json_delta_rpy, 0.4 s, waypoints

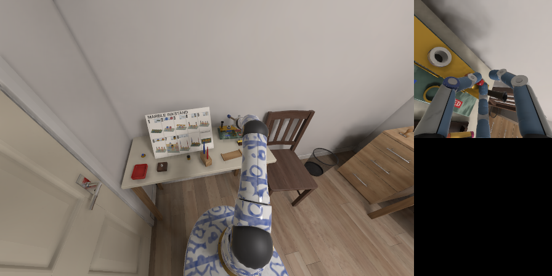R 792 -305 922, 73 -32 -60, -1 -89 46, 16, tips 0 -12 147, 18 11 147, -13 8 148. Base. Camera 20 132 1598, 69 -16 -70, -23 -97 0

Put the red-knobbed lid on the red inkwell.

{"arm": {"position": {"x": 0.0, "y": -0.4, "z": -10.0}, "rotation": {"roll": -0.7, "pitch": -0.9, "yaw": 0.0}, "grip": 0.01, "thumb": {"thumb_x": 0.0, "thumb_y": 6.3, "thumb_z": -3.1}, "index": {"index_x": 0.0, "index_y": 0.1, "index_z": 0.1}, "middle": {"middle_x": 5.4, "middle_y": -8.4, "middle_z": -3.9}}, "base": {"forward": -0.3, "left": 0.1, "turn_left": 0.0}}
